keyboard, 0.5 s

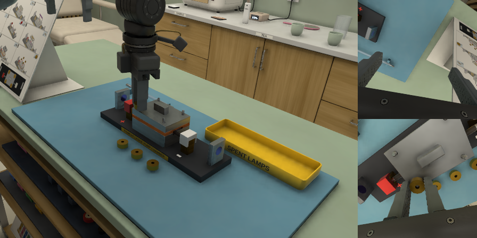R -66 309 639, 0 100 0, 43 0 -90, 23. L -259 160 808, 0 100 0, -87 0 49, 110. Camera 1258, 3 48 88, 100 -7 0

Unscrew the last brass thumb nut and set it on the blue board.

R> d1 q64 x10
